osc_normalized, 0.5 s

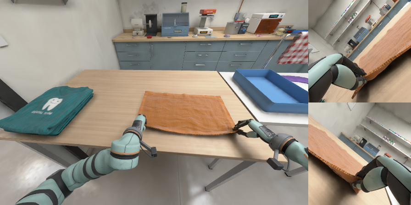R 530 -305 29, 43 30 -85, 85 18 50, 0, tips 12 33 105, 17 42 105, 3 42 105. L 529 94 29, 50 0 -87, -87 0 -50, 0, tips 12 -35 104, 19 -44 106, 3 -48 104. Base. Head 6 24. Camera 248 8 422, 74 9 -67, 9 -100 -3

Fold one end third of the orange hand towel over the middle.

[0.002, -0.004, 0.000, 0.000, 0.000, 0.000, -0.02, -0.008, -0.186, 0.033, 0.002, 0.157, 0.014, 0.004, 0.126, 0.005, 0.000, 0.000, 0.000, 0.000, 0.000, 0.000, -0.01, -0.011, 0.179, 0.033, -0.001, -0.159, 0.013, 0.000, -0.085, 0.007, 0.000, 0.000, 0.000, 0.000, 0.000]
